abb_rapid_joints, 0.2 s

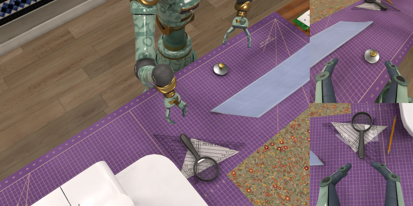R joints 43 27 12 100 26 -116 84, 459 -333 119, 46 0 -89, 0 -100 0, 33, tips 0 -22 96, 0 22 97. L joints 103 53 -105 143 -131 51 -32, 337 34 113, 48 -52 -71, -73 -68 0, 80, tips 0 46 96, 0 -45 97. Torso joints 398. Camera 859 -655 1072, -44 26 -86, 58 81 -5
T_ROB_R: MoveAbsJ [43.4,26.9,11.6,99.7,26.0,-115.6,83.7], vmax, fine, tool0;
T_ROB_R: g_MoveTo 33.3;
T_ROB_R: Set_thumb [0.0,-22.2,95.8];
T_ROB_R: Set_index [0.0,22.0,97.1];
T_ROB_L: MoveAbsJ [102.6,53.4,-105.0,142.7,-130.6,50.7,-32.1], vmax, fine, tool0;
T_ROB_L: g_MoveTo 80.2;
T_ROB_L: Set_thumb [0.0,46.0,96.4];
T_ROB_L: Set_index [0.0,-45.0,97.1];
Set_torso [397.7];

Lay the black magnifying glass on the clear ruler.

Stop;
